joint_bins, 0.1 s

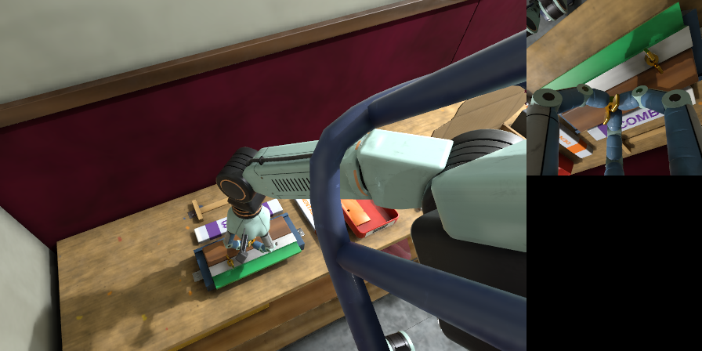R joints -40 16 97 -8 58 9, 364 307 88, 0 1 -100, 81 58 1, 9, tips 0 -15 133, 9 6 132, -10 6 132. Torso joints 164. Base. Camera 2 374 783, 61 -18 -77, -31 -95 -3

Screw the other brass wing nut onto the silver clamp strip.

133 123 136 128 124 123 0 128 128 128 128 128 128 128 128 128 128 128 128 128
